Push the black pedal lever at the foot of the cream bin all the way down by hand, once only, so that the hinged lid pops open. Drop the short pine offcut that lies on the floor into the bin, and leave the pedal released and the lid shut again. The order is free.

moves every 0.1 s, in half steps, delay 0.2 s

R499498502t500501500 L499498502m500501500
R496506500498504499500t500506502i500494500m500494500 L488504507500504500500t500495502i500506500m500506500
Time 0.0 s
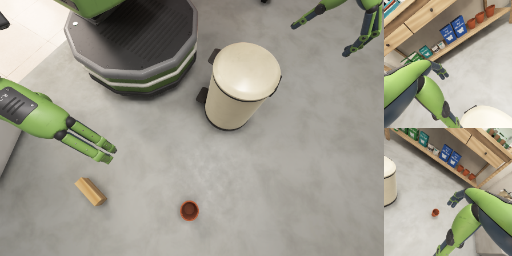C571 R446589279500600500584500446118t515472641i523610644m506610644e394457338 L580587341500600500416500554118t515527641i523390644m506390644e542483438

R487520494498510499500t500511502i500488500m500488500 L470512517499512497500t500489502i500512500m500512500
R479534492496516498500t500511504i500488500m500488500 L455522525499520497500t500489501i500512500m500512500
R474542490496520498500t500512501i500488500m500488500 L446528530500524496500t500492503i500512500m500512500
R472544489496522500500t500509499i500488500m500488500 L441530532499526497500t500489500i500512500m500512500
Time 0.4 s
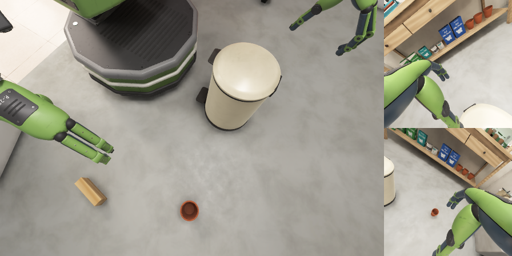C571 R446590279500600500583500445110t515479643i523603644m506604644e394457337 L579588342500600500417500555111t515522643i523397644m506396644e542482438

R468546487496524500500t500505498i500495500m500495500e514518467 L438530533499526497500t500486501i500512500m500512500
R466556484496528500500t500505500i500495500m500495500e527524457 L426538540498530495500i500512500m500512500
R457568479494536499500t500505505i500496500m500498500e532532447 L411548548498538495500t500496500i500512500m500512500
R449580476491540500500t500496499i500499500m500499500e528544436 L396556557499544493500i500512500m500512500
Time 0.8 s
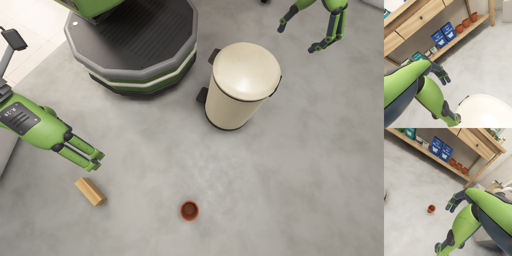C571 R441598276501600498575498434084t515491644i523589644m506590644e393460332 L569593347503600499426502568076t515505645i523414644m506414644e540479441

R444584473490544502500t500498498i500499500m500498500 L389558560499548493500t500496498i500512500m500512500
R444586473490544502500t500499496 L387560561499548493500t500495500i500512500m500512500
R443588475491544500500 L386558559498548495500t500490501i500511500m500511500e543532525
R443588475491544500500 L386558559498548495500t500488502i500505500m500505500e548540521
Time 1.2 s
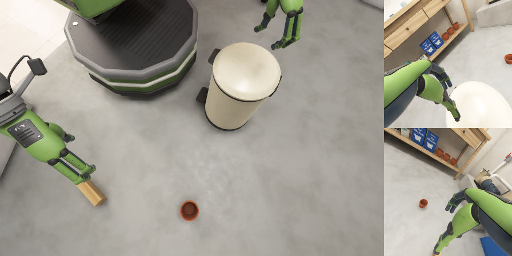C571 R434611272500600494559495420083t515489645i523587644m506587644e397467323 L553602356507600498445506583057t515502645i523430644m506430644e541478444

R443588475491544500500t500503500 L388558559498548495500t500488501i500503500m500503500e547546513
R446588474491544500500t500506502i500496500m500498500 L388558559499548493500t500488501e544550505
R448588475491542500500t500518505i499487499m500493499 L388560559499550493500t500496500i500502499
R448588475491542500500t500501500i500501500m500501500 L390564558499550493500t500489501i499508497m500504498
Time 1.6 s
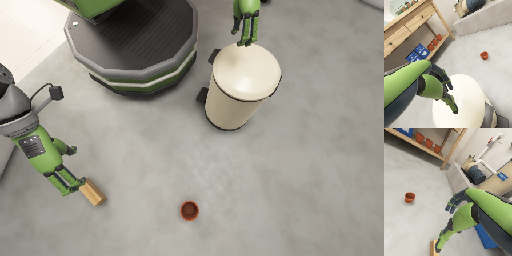C571 R425624268499600490541492409079t515492643i523586644m506586644e400478311 L538610364509599495465508594037t515490646i523438644m506438644e548483448

R448586475491542500500m500503500 L392568559499548493500t500497500i500499500m500501500
R449588476491544500500 L399578558498548495500i500499501
R448588475489544499500 L409588556498548495500t499500500i501496502m500498501
R448588475489544499500 L424602552498548495500e540616472
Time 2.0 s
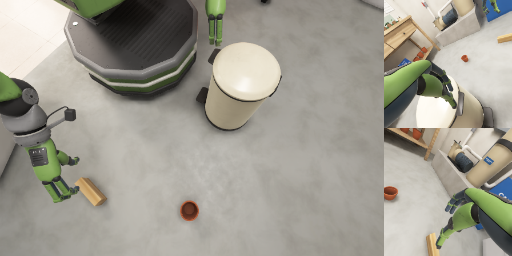C571 R416640263496599486515487402074t515497644i523585644m506586644e402493300 L518622375512599491496509599024t515480647i523441643m506441643e554492446

R448588475489544499500 L438612546499548493500i500499500e537624473
R449588476492544498500 L460622538499548493500
R452588475492542498500e498602472 L476628531499548493500
R454590476492542498500e496604476 L498632523499548493500
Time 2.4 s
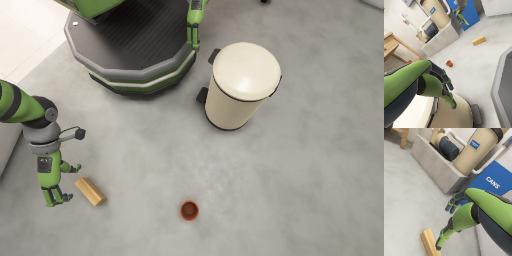C571 R407655259492598482491482402075t515496644i523586644m506586644e403509293 L506639383513598487523510597025t515479647i523439644m506439644e560509441

R456592477491542500500e499606479 L514634518499548493500
R458592478491544500500e501608485 L531634510499548493500
R458594480491544500500 L539632505499548493500
R462596482491544500500 L547632503498542495500
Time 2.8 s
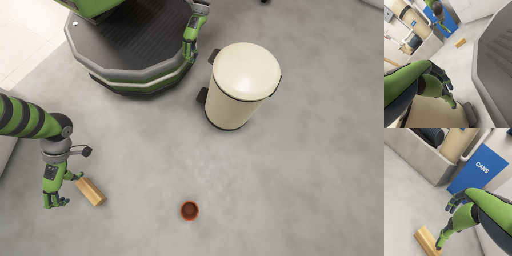C571 R399670255489597481468478408075t515496644i523586644m506586644e402525289 L505660386513598483548509587026t515479647i523439644m506439644e564529439

R466596484492542498500 L551628500498534495500
R472598484492538498500 L551628500499522497500
R477598489494534499500 L549622499499512497500
R486586493496522500500 L540602499
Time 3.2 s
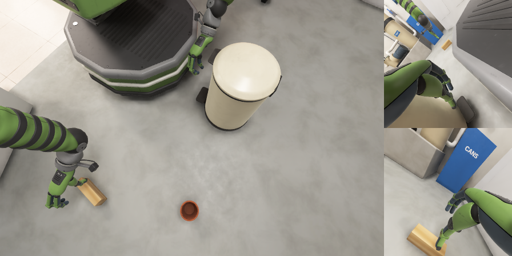C571 R393686252484597480447474419075t515496644i523586644m506586644e403543287 L513681386512597479567508574026t515479647i523439644m506439644e568547445

R491566496497512501500 L531576499
R496538498 L518544500
R498518499 L509520500
hold
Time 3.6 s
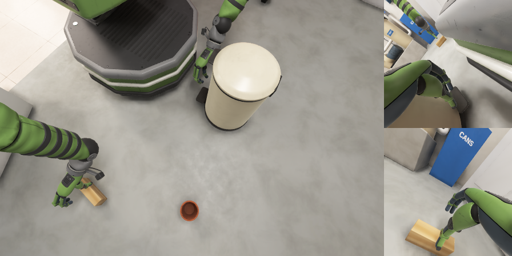C571 R390699251482596480437473427075t515496644i523586644m506586644e404558288 L519698386512597479570507571026t515479647i523439644m506439644e568565453

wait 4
R500496500
R500494500 L500496500
hold
hold
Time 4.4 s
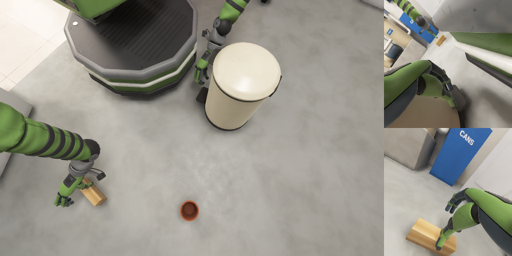C571 R390701251482596480437472427075t515496644i523586644m506586644e405561289 L520699386512597479570507571026t515479647i523439644m506439644e568568455

hold
R499524502t500502500i500498500m500498500 L499504497i500502500m500502500
R499550502t500505501i500495500m500495500e500556513 L498508495t500497499i500505500m500505500
R498580504e500584522 L497516488i500505500m500505500
R499588502t499505501i500495500m500495500e500594529 L496520485t500496500i500505500m500505500
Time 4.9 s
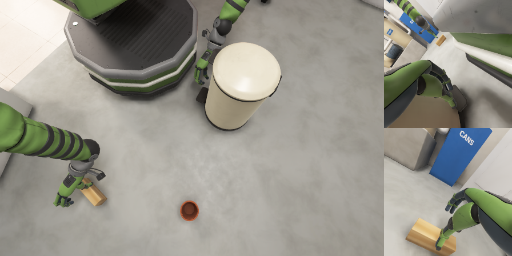C571 R390701250482596479437472427075t515496644i523586644m506586644e405561289 L520699385512597479570507571025t515479647i523439644m506439644e568568455

R499576502t500505501i500495500m500495500 L496524480t500495500i500505500m500505500
R500554500t500505501i500495500m500495500 L498526481t500495500i500505500m500505500
Rt500500499i500495500m500495500 L496526480i500505500m500505500
R500510500t500498500i500495500m500495500 L496526480t500496500i500505500m500505500
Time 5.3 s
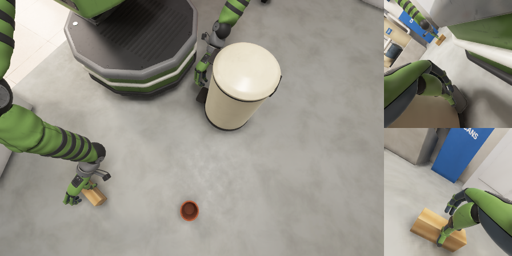C571 R390714251482596480437473427062t515503645i523579644m506579644e405575293 L519702383512597479570507571014t515474647i523446644m506446644e567572454

Ri500495500m500495500 L496526480t500496500i500505500m500505500
Rt500499500i500495500m500495500 L497526479i500505500m500504500
Rt500499500i500495500m500495500 L499526479t500497500
Ri500495500m500495500 L496524480t500497499
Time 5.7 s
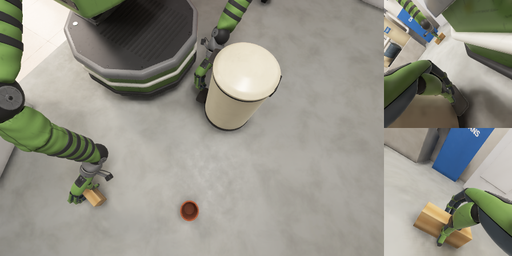C571 R390718251482596480437473427055t515502646i523572644m506573644e405578294 L518707380512597479570507571002t515469647i523453644m506453644e564577453

Ri500495500m500495500 L498518486
Ri500495500m500495500 L498512490t500497499
Rt500499500i500500499m500499500 L498506495500498500500t500499500
Rt500509502i499494498m500498499 L499502497t500496500i499503498m500502499
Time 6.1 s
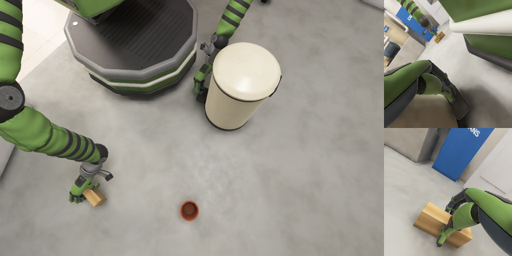C571 R390718251482596480437472427050t515501646i523566644m506567644e405578294 L518711377512597479570507571000t515467646i523455644m506455644e562582452

Rt501525503i498486495m500494497
Rt501539501i497477491m500489495
Rt502536501i497477491m500488495
Rt502534499i497473489m500484494
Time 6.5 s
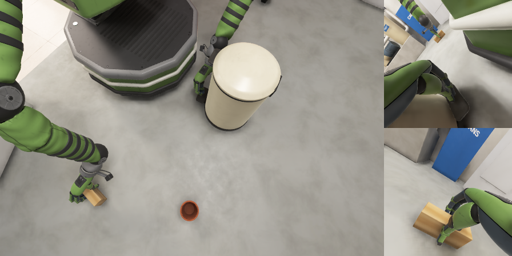C571 R390718251482596480437473427043t515506647i523564643m506565643e405579294 L518712376512597479569507572000t514466646i523456644m506455644e561582452

R504488502t502532499
R513468506
R527440513m499483493
R545410521
